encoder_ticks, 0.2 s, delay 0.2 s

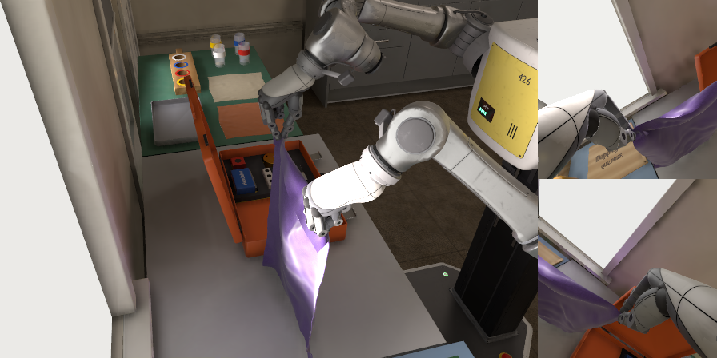R joints 102 33 -76 92 68 -88 79, 714 33 416, 0 -9 -100, 100 -1 0, 0, tips 17 41 135, 20 53 135, 7 49 67, -11 47 60. L joints 62 62 -31 103 67 -87 47, 715 310 401, -1 -14 -99, -100 3 1, 0, tips 18 -47 134, 18 -58 136, 7 -49 68, -11 -47 60. Torso joints 764. Base. Camera 943 821 938, -20 -76 -62, -97 25 0
3203,2421,1186,3091,2821,1049,2949,0,17,41,135,20,53,135,7,49,67,-11,47,60,2748,2751,1694,3225,2807,1061,2582,0,18,-47,134,18,-58,136,7,-49,68,-11,-47,60,764,0,0,2048

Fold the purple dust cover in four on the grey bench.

3190,2453,1184,3242,2851,1009,3056,0,21,74,119,24,25,119,7,49,68,-11,47,61,2652,2828,1738,3365,2876,1083,2596,0,23,-86,110,27,-19,110,7,-48,68,-11,-47,60,762,0,0,2048
